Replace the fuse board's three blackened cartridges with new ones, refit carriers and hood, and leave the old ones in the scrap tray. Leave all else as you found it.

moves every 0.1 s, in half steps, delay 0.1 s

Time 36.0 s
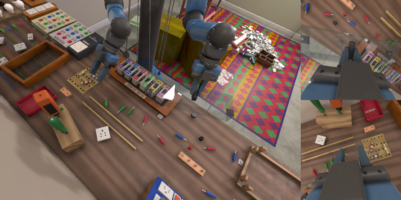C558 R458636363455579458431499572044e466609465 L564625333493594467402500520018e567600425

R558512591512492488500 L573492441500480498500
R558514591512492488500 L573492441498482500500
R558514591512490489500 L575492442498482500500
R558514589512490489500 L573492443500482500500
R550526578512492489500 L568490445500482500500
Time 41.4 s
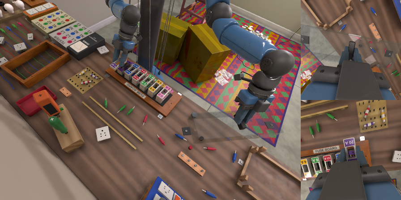C558 R472644384473591468423500563033e463612476 L598623305504594467401500489018e580579403

R438508411
R438508411
R438508411
R438508411
R438510411
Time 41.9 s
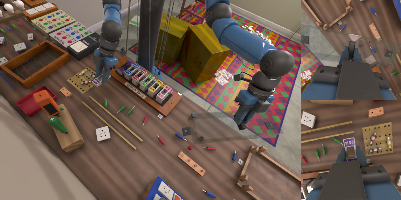C558 R454647359473591468423500563033e462607457 L598623305504594467401500489018e580579403

R441518415
R457542435
R473566460
R488568482
R499556496
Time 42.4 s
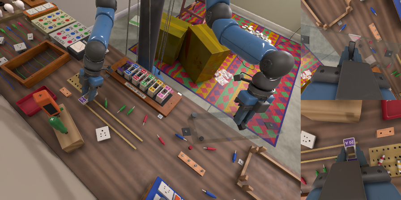C558 R444660344473591468423500563033e459600443 L598623305504594467401500489018e580579403

R502540502
R501524504
R502510502
hold
R500500502
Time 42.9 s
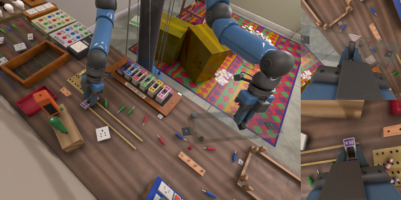C558 R444667344473591467423500563033e459600442 L598623305504594467401500489018e580579403

hold
R500500502500500500513
hold
hold
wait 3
R500494500
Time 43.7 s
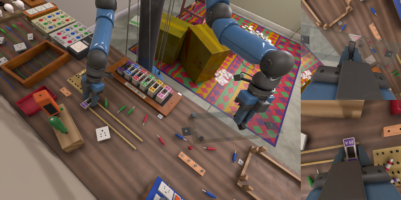C558 R444667344473591467423500563046e459600442 L598623305504594467401500489018e580579403

R500474500
R500450502
R508428515498500500500
R520416531498500502478
R537434554493500507500
